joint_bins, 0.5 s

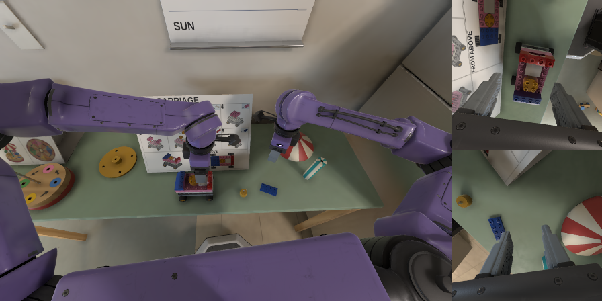R joints 93 65 90 126 -53 -111 -143, 410 -218 133, 1 0 -100, 87 -50 1, 44. L joints 121 23 69 117 85 91 -37, 369 37 157, 1 11 -99, -100 10 0, 76. Torso joints 694. Base. Camera 120 -9 617, 55 -7 -83, -12 -99 0

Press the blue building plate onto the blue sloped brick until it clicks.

107 146 122 174 96 144 149 120 155 178 111 110 131 155 48 205 128 128 128 128
